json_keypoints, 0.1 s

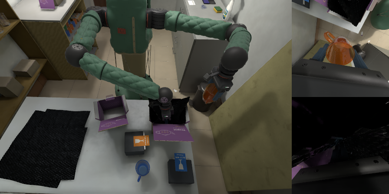R 824 301 833, 32 15 -94, -95 -1 -32, 5. L 768 500 1087, 0 0 -100, -99 -13 0, 73. Base. Camera 1210 181 1657, -57 -1 -82, -4 100 1
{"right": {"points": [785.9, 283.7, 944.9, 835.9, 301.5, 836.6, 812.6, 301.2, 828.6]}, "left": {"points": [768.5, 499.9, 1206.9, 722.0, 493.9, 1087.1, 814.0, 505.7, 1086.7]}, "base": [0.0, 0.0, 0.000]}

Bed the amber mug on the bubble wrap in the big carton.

{"right": {"points": [789.9, 282.6, 904.0, 837.8, 301.1, 795.1, 818.9, 300.9, 788.5]}, "left": {"points": [768.6, 499.9, 1207.4, 724.5, 494.2, 1087.6, 811.7, 505.4, 1087.2]}}
